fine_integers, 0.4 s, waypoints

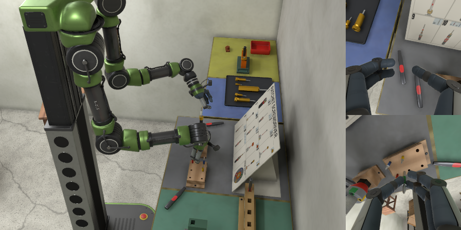R 458 -73 967, -11 13 -99, -43 -90 -7, 3, tips 0 -7 145, 12 17 146, -12 9 146. L 522 279 984, 58 0 -82, 0 -100 0, 32, tips 0 25 130, 12 -24 131, -12 -24 131. Base. Camera 424 -1361 2223, -4 78 -62, 100 4 -2
45803,-7343,96701,-29605,6589,2126,283,0,-663,14451,1151,1711,14642,-1152,950,14610,52172,27922,98352,-29927,-60,-9472,3180,0,2509,12951,1152,-2362,13089,-1151,-2401,13094,0,0,0

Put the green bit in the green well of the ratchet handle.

51374,3421,102737,-30346,4178,2582,0,0,-272,14286,1151,1690,14658,-1152,271,14322,52189,27976,98330,-29931,-58,-9471,3195,0,2453,12977,1151,-2372,13080,-1152,-2411,13085,12,-13,-2
